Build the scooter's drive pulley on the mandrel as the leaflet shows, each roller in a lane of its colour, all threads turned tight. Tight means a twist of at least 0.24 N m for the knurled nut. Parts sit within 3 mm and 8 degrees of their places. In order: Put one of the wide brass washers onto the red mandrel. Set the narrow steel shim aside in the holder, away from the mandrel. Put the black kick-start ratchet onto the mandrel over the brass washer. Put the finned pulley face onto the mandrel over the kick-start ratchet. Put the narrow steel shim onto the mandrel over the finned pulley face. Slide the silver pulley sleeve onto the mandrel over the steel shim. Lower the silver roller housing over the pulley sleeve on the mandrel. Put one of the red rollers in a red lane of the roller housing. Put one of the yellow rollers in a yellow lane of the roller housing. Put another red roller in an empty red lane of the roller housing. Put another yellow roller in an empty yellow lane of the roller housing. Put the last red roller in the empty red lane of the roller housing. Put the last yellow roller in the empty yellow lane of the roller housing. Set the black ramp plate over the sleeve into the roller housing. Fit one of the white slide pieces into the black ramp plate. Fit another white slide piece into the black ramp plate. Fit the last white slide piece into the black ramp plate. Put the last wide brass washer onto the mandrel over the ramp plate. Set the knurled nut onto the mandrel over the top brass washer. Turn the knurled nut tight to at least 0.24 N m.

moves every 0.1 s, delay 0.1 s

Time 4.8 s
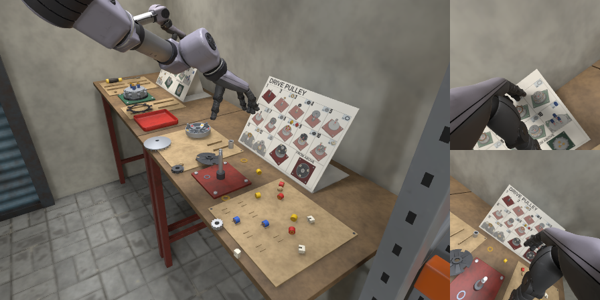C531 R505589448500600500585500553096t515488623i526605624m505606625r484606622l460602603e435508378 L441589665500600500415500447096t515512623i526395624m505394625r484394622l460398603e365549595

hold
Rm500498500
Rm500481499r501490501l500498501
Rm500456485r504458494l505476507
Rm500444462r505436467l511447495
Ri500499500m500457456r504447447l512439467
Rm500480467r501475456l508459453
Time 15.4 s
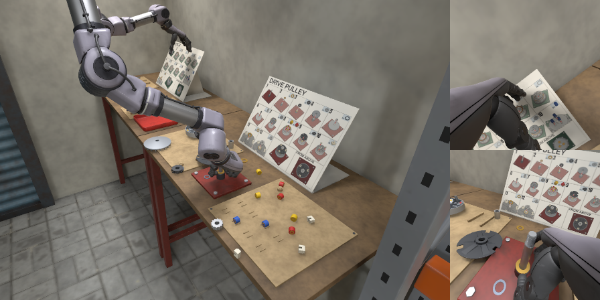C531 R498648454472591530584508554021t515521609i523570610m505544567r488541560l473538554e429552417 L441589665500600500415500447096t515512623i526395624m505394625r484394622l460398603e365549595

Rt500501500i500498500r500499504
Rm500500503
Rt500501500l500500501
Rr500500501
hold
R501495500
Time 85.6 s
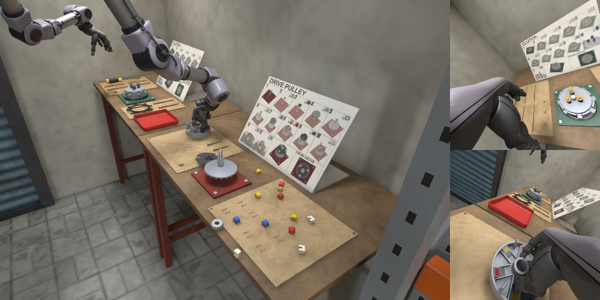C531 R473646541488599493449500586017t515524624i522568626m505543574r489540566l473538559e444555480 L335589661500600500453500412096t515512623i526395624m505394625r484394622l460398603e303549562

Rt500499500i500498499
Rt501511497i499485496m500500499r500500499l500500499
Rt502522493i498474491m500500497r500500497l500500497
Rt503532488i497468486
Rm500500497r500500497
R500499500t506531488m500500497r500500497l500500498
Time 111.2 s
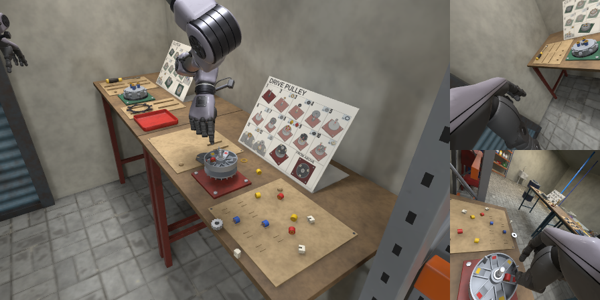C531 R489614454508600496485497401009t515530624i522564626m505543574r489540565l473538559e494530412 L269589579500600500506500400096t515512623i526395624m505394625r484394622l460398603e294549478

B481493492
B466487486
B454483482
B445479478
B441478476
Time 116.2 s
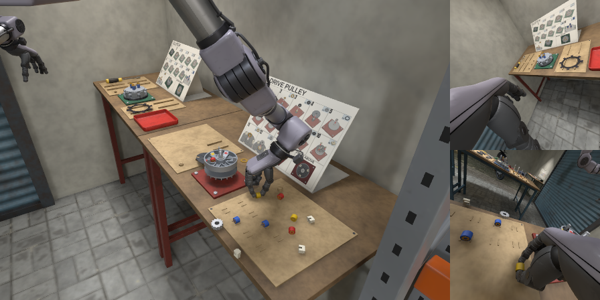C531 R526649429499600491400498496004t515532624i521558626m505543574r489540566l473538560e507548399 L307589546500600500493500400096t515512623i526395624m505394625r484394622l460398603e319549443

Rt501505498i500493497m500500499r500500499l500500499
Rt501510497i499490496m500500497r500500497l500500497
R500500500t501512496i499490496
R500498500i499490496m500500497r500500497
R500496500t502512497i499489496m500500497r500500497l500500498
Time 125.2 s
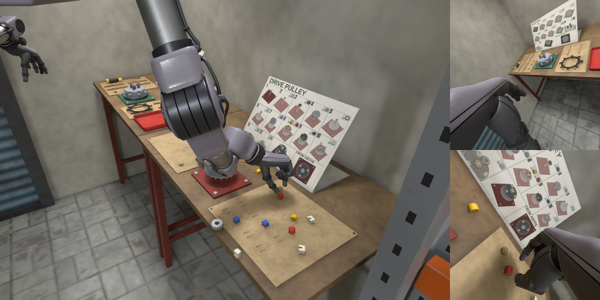C531 R544642427535590475581484557014t515527624i522566626m505544574r489540566l473538559e486552364 L307589546500600500493500400096t515512623i526395624m505394625r484394622l460398603e319549443

R500514499
R500511500
R500508500
hold
hold
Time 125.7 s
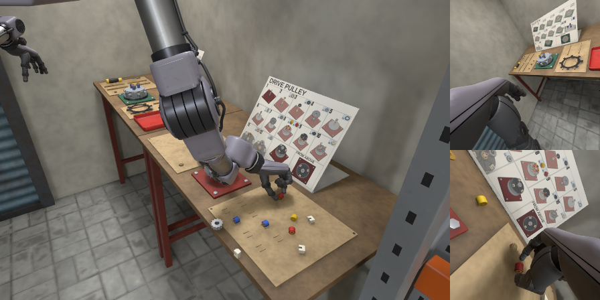C531 R544649427535590475581484556014t515527624i522566626m505544574r489540566l473538559e484555369 L307589546500600500493500400096t515512623i526395624m505394625r484394622l460398603e319549443

hold
Rt500503500i500495499
Rt500504500i500493499
Rt500504500
Rt500504500i500496500
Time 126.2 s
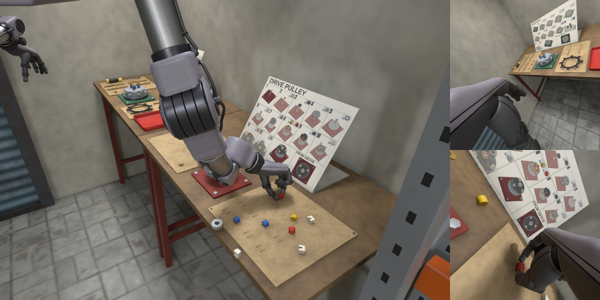C531 R544649427535590475581484556007t515530624i522560625m505544574r489540566l473538559e484555369 L307589546500600500493500400096t515512623i526395624m505394625r484394622l460398603e319549443

Rt500503500i500496500
Rt500504500
Rt500504500
Rt500503499i500497499
Rt501507498i500493497m500500497r500501498l500500498
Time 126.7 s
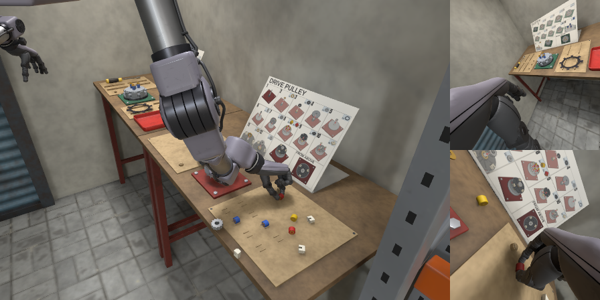C531 R544649427535590475581484556003t515533625i521558626m505544574r489540566l473538559e484555369 L307589546500600500493500400096t515512623i526395624m505394625r484394622l460398603e319549443

Rt501510497i499489496r500500497
R500499500m500500497l500500497
R500497500t502511497m500500497r500500497
R500494500m500500497r500500497l500500498
R500491500i499490496m500500497l500500498
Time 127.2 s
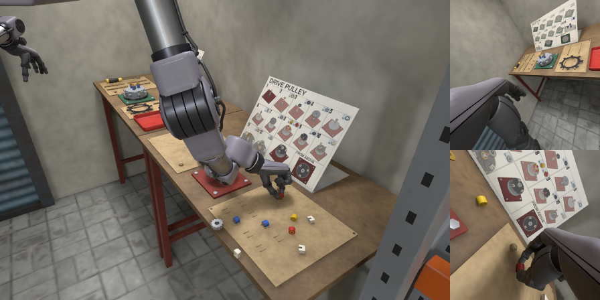C531 R544648427535590475581485556002t514533624i521557625m505544570r489540562l473538556e484554369 L307589546500600500493500400096t515512623i526395624m505394625r484394622l460398603e319549443

R500489500m500500497r500500497l500500498
R500488500
R500490500m500500497r500501497l500501498
hold
R500499500m500500497l500501498
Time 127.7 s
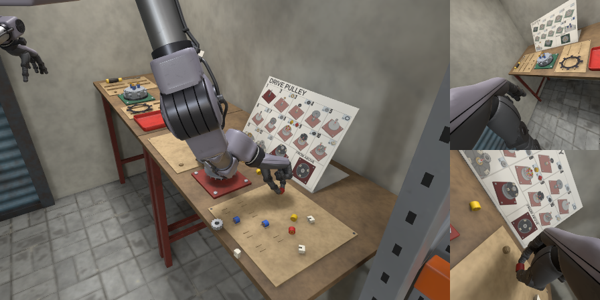C531 R544643427535590475581484556002t514533624i521557625m505544565r488541557l473538553e485552365 L307589546500600500493500400096t515512623i526395624m505394625r484394622l460398603e319549443

Rm500501498r500501499l500501498
hold
R500496500
R500488500m500501499r500501499l500501499
R500476500
R501463500
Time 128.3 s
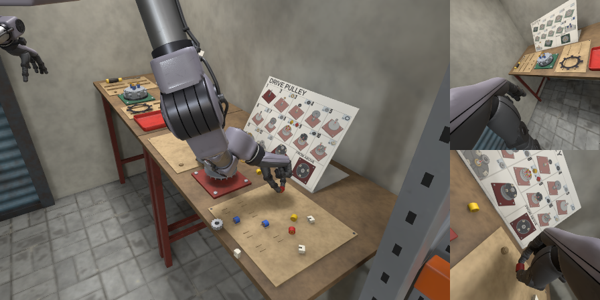C531 R544639427535590475581485556003t514533624i521557625m505545563r488542556l472540551e487551362 L307589546500600500493500400096t515512623i526395624m505394625r484394622l460398603e319549443

R499460501
R495464503
R483474508503502504500
R467482516507506509500
R454489522511510513500t503511496
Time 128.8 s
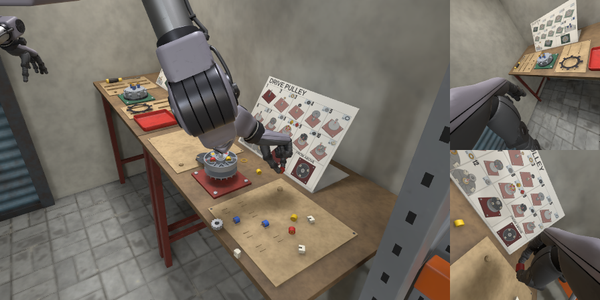C531 R539622430531592477583486554003t514533624i521557625m505545563r488543556l472540550e489546355 L307589546500600500493500400096t515512623i526395624m505394625r484394622l460398603e319549443

R447494525515512515500
R446498525517513516500
R444502525518514516500
R449507524515511513500
R459512519511507509500
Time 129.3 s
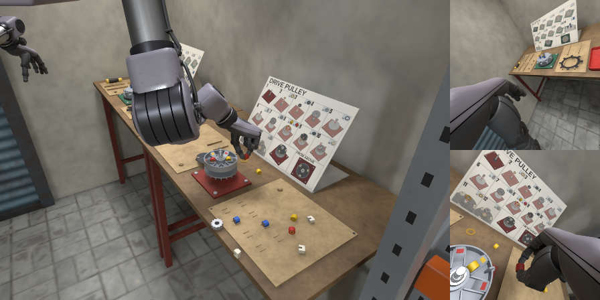C531 R514621442506600498594495534003t515534624i521557625m505545563r488543556l472540550e473552357 L307589546500600500493500400096t515512623i526395624m505394625r484394622l460398603e319549443

R475516511506504505500
R489518504
R498515501
hold
hold
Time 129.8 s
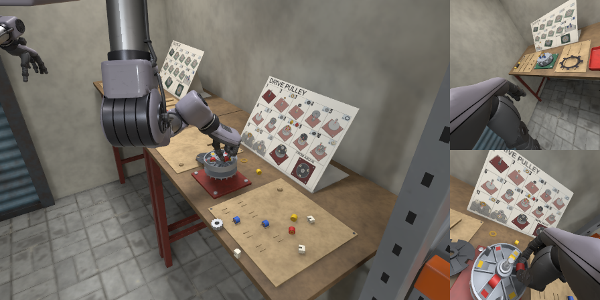C531 R502628448498600508596500527003t515534624i521557625m505545563r488543556l472540550e462556361 L307589546500600500493500400096t515512623i526395624m505394625r484394622l460398603e319549443

hold
hold
hold
R500502499501500498500
R500503499501499497500
R499504499t504511497
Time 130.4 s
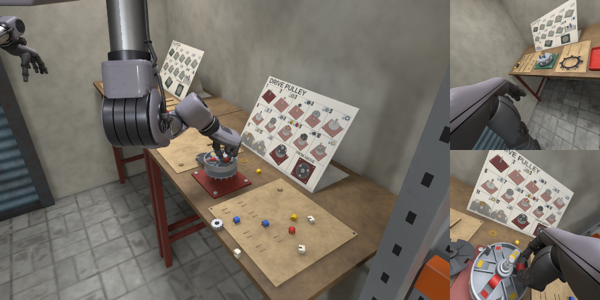C531 R502629448499600509596498527003t515534624i521557625m505545563r488543556l472540550e461555361 L307589546500600500493500400096t515512623i526395624m505394625r484394622l460398603e319549443

R500504500
R500504500
R500503500
R500503500
R501503500500499500500t501508498i499492497
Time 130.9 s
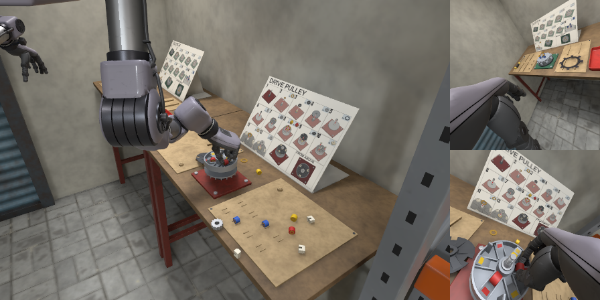C531 R502631448500600509596497528003t516533624i521557625m505545563r488543556l472540550e461556362 L307589546500600500493500400096t515512623i526395624m505394625r484394622l460398603e319549443

Rt501503499i500497499
R501501499500499500500t500499500i500501500
hold
Ri500502500
Rt501500500
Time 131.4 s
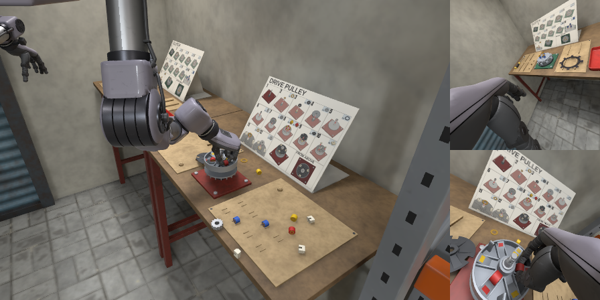C531 R502631448500600509596497529006t515531624i521557625m505545563r488543556l472540550e461556361 L307589546500600500493500400096t515512623i526395624m505394625r484394622l460398603e319549443

Rt500498500i500503500
Ri500504500
hold
Rt501499500i501504501
R500500500t500501500
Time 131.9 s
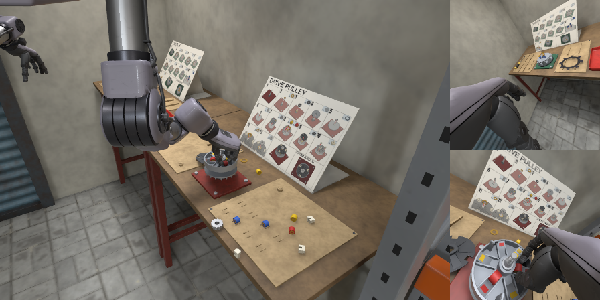C531 R502631448500600509596497529009t515529624i522561625m505545563r488543556l472540550e461556361 L307589546500600500493500400096t515512623i526395624m505394625r484394622l460398603e319549443

hold
Rt500502500
Ri500499500
hold
Ri500498500
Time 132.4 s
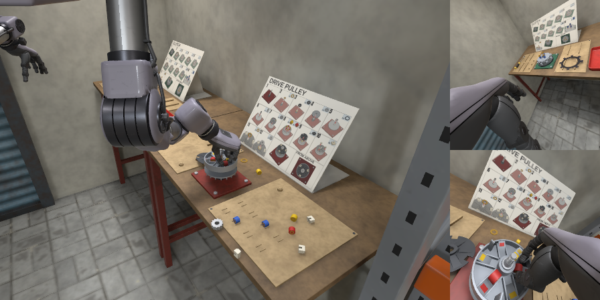C531 R502631448500600509596497529008t516530624i522562625m505545563r488543556l472540550e461556361 L307589546500600500493500400096t515512623i526395624m505394625r484394622l460398603e319549443

R500498500t500499500i500501500
R500490500t500497500i500504500m500499505r500498504l500499504
R501482501t500496500m500499506r500499505l501498505
R505477503500498500500i500504500m500500506r500499505l501498506
R512479507500492500500m500500506r500499506l500499505
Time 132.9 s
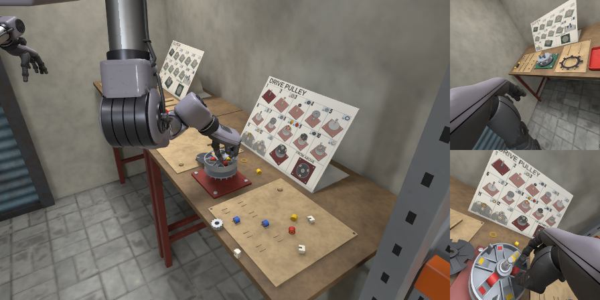C531 R502626448500600509596497529012t516528624i522565625m505544567r488541560l473538554e461555360 L307589546500600500493500400096t515512623i526395624m505394625r484394622l460398603e319549443

R526488513500478500500m500499505r500499505
R537499519500464500500m500499504r500499504l500500503
R543507522500454500500r500500502
R541512522500452501500m500500501
R536514519500457501500m500500501
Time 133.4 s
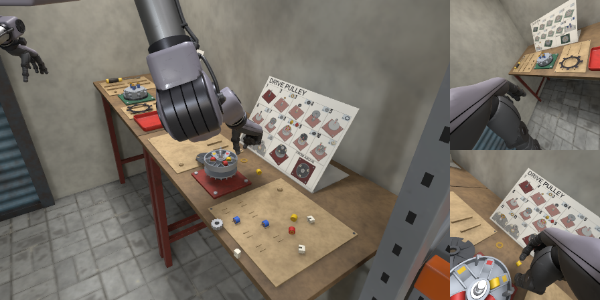C531 R517625456495600507566498575014t516527624i522566625m505544573r489540565l473538560e485549358 L307589546500600500493500400096t515512623i526395624m505394625r484394622l460398603e319549443

R529514515501464501500
R523516512501470500500
R519518510501474500500
R514523508500478500500
R510526506500482500500
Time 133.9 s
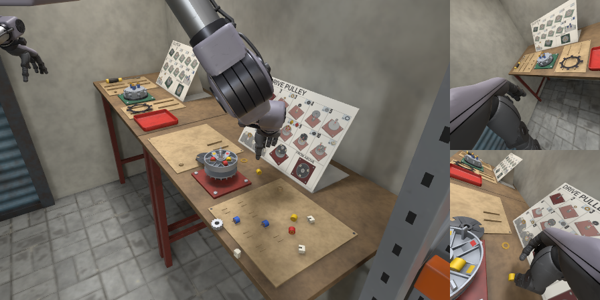C531 R531635463491600503511498599014t516527624i522566625m505544574r489540566l473538560e507544374 L307589546500600500493500400096t515512623i526395624m505394625r484394622l460398603e319549443

R504525503500490500500
R501521501
R499512499
hold
hold
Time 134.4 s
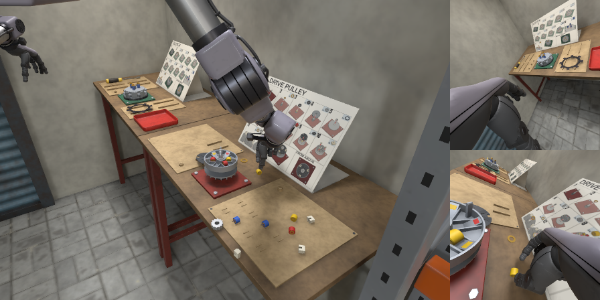C531 R532643463490600502502498600014t516527624i522566625m505544574r489540566l473538560e506547381 L307589546500600500493500400096t515512623i526395624m505394625r484394622l460398603e319549443

hold
R499507500
R499513500
R499515501
R500513500
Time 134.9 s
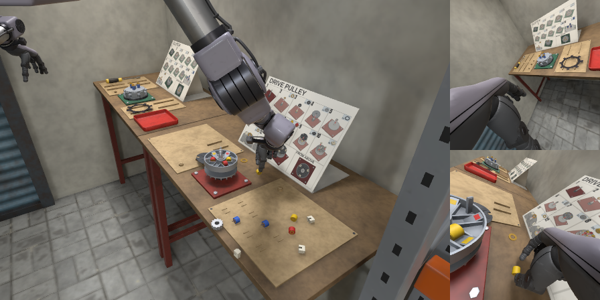C531 R532647464490600502503498600014t516527624i522566625m505544574r489540566l473538560e505549385 L307589546500600500493500400096t515512623i526395624m505394625r484394622l460398603e319549443

R501511500
R500508500
R500504500
hold
hold
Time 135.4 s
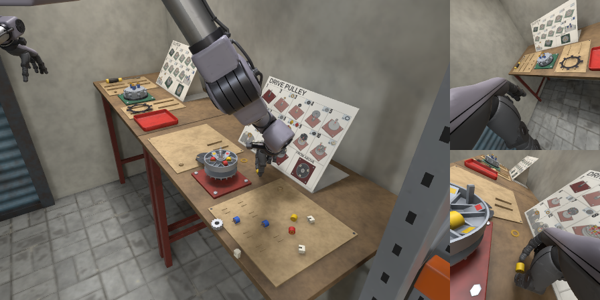C531 R532650463490600502503498600014t516527624i522566625m505544574r489540566l473538560e504550388 L307589546500600500493500400096t515512623i526395624m505394625r484394622l460398603e319549443

Rt500501500i500499500
Rt500505500i500495500
hold
Ri499495500
Rt499504500i499495500
Rt499504500i499495500
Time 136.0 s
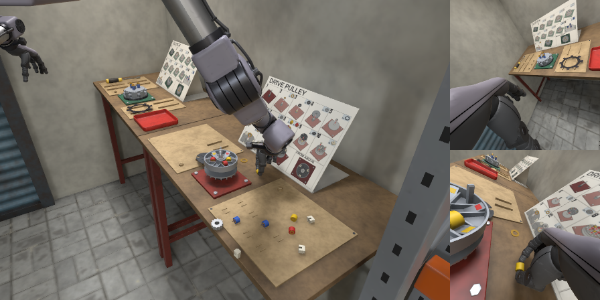C531 R532650464491600502503498600006t515532624i522560626m505544574r489540566l473538560e504550388 L307589546500600500493500400096t515512623i526395624m505394625r484394622l460398603e319549443

Ri500495500
Rt501501499i500498499
Rt501505498i499494497m500500499r500500499l500500499
Rt501510497i499490496m500500497r500500497l500500497
Rt501512497i499489496
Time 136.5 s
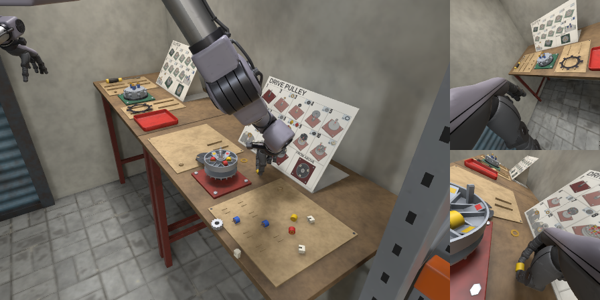C531 R532650463491600502503498600003t515533624i521557625m505544573r489540565l473538559e504550388 L307589546500600500493500400096t515512623i526395624m505394625r484394622l460398603e319549443

R500498500m500500497r500500497
R500496500m500500497r500500497l500500498
R500492500t503510497m500500497l500500498
R500489500m500500497r500500497l500500498
R500488500m500500497r500501497l500500498
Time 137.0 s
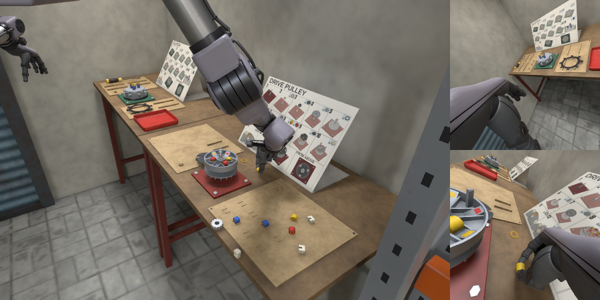C531 R532648464491600502503498600002t514534624i521557625m505544569r489540561l473538555e504549386 L307589546500600500493500400096t515512623i526395624m505394625r484394622l460398603e319549443

R500489500
R500493500m500500497r500501498l500501498
hold
Rm500500497r500501498l500501498
hold
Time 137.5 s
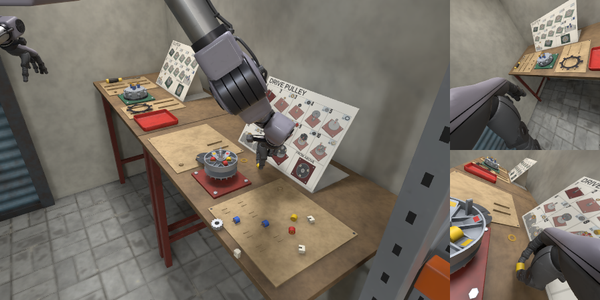C531 R532644464491600502503498600002t514534624i521557625m505544563r488542556l473539552e506548383 L307589546500600500493500400096t515512623i526395624m505394625r484394622l460398603e319549443

R500499500
R500492500m500501499r500501499l500501499
R500482500
R500469500500499500500
R498459500500496500500
R489459499500484500500
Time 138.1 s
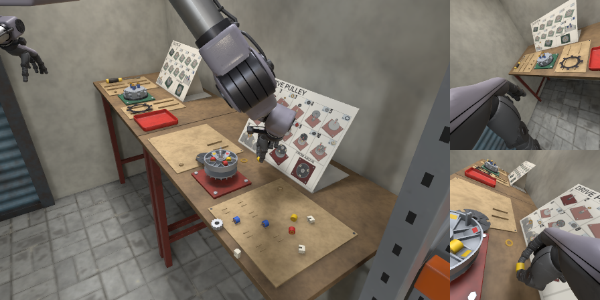C531 R532633464491600502500498600002t514534624i521557625m505545562r488543555l472540551e511542375 L307589546500600500493500400096t515512623i526395624m505394625r484394622l460398603e319549443

R478466499500469500500
R469475499500458500500
R464483499500451501500
R461489498500448501500
R458494499500447501500
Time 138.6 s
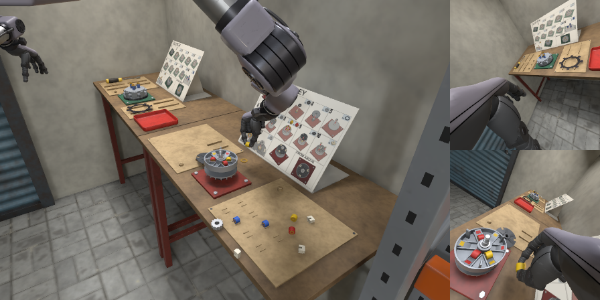C531 R519621463493600496442499582002t514534624i521557625m505545562r488543555l472540551e520534377 L307589546500600500493500400096t515512623i526395624m505394625r484394622l460398603e319549443

R457499498500447501500
R458504499499447501500
R461510499499450500500
R463515499499454500500
R472518499499468501500
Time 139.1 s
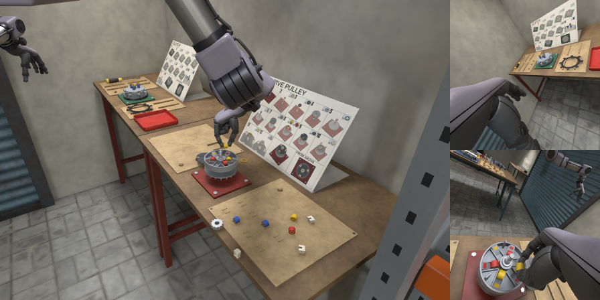C531 R497624461500600492400500498002t514534624i521557625m505545562r488543555l472540551e500552396 L307589546500600500493500400096t515512623i526395624m505394625r484394622l460398603e319549443

R484517500499483501500t504510497
R493512500
R497504500500498500500
R499501500
hold
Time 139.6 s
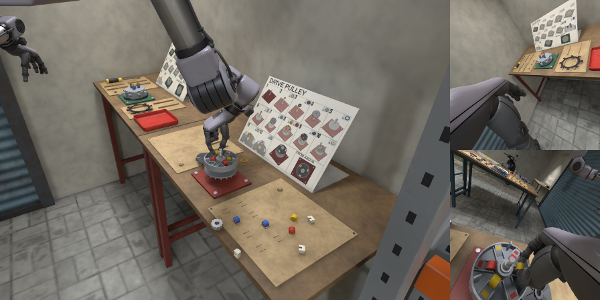C531 R493629461501600491402499482002t516534624i521557625m505545562r488543555l472540551e493556402 L307589546500600500493500400096t515512623i526395624m505394625r484394622l460398603e319549443

hold
R500501501500498501500
R500502501500495501500
R500503501
R500504500
R501505499
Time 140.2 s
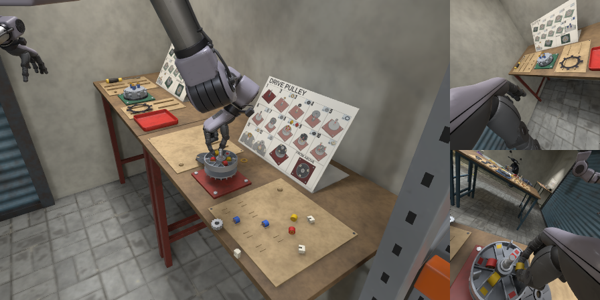C531 R493630462500600491403498478002t516534624i521557625m505545562r488543555l472540551e491556404 L307589546500600500493500400096t515512623i526395624m505394625r484394622l460398603e319549443

R500504500
R499503500500499500500t501511497
R499503500500498500500t501508497i499492497
R500502500500498500500t501503499i500497499
Rt501500500i500501500
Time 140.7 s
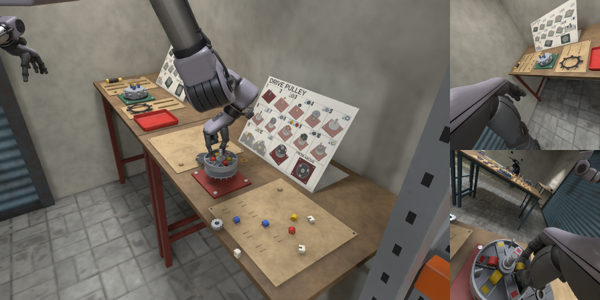C531 R493632461500600491403498476003t515534624i521557625m505545562r488543555l472540551e490556405 L307589546500600500493500400096t515512623i526395624m505394625r484394622l460398603e319549443

Rt501499500
Ri500501500
Rt500499500
Rt500497500i500503500
hold
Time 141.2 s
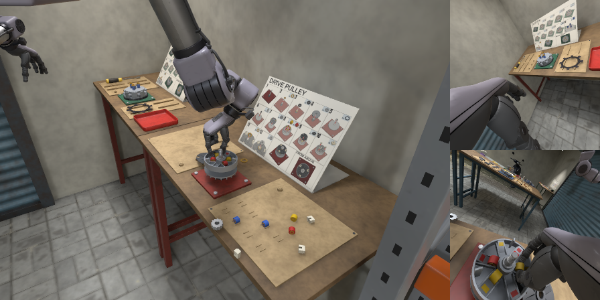C531 R493632462500600491403498476005t516532624i522559626m505545562r488543555l472540551e490556405 L307589546500600500493500400096t515512623i526395624m505394625r484394622l460398603e319549443

Rt500498500m500500501r500500501
Rl500500501
hold
hold
R500493500
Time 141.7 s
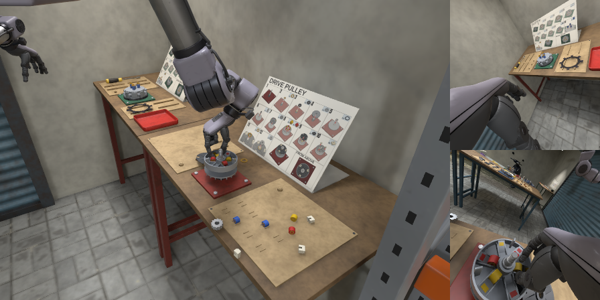C531 R493632462500600491403498476009t515530624i522562626m505545563r488543556l472540552e490556405 L307589546500600500493500400096t515512623i526395624m505394625r484394622l460398603e319549443

R500484500t500498500i500502500
R500473500t500497500i500504500m500499505r500498504l500498503
R501467498m500498507r500497507l500499504
R506472493m500498508l500499505
R512483484499498500500m500500506r500499505l500499505
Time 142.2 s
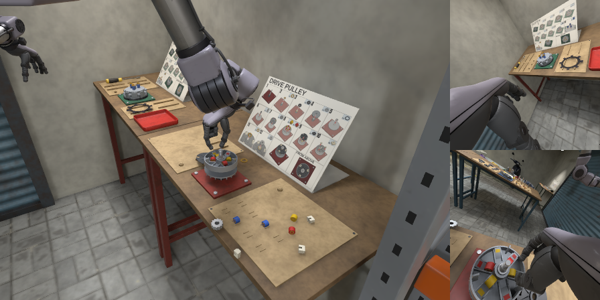C531 R493620461501600492403499476013t515527624i522566626m505543569r489541561l473539555e496554399 L307589546500600500493500400096t515512623i526395624m505394625r484394622l460398603e319549443

R521493470498494500500r500500504
R530498460497490499500m500501502
R535502453496486497500
R536505452495483496500m500500501
R535508452495481496500
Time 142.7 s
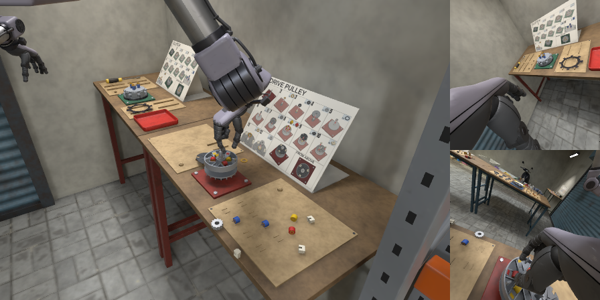C531 R506618443505599488408500461013t515527624i522566626m505544574r489540566l473538559e507547387 L308589546500600500493500400096t515512623i526395624m505394625r484394622l460398603e319549443

R536509451495481496500
R535510452496481495500
R534512453496481495500
R534514453497481495500
R534517452497481494500
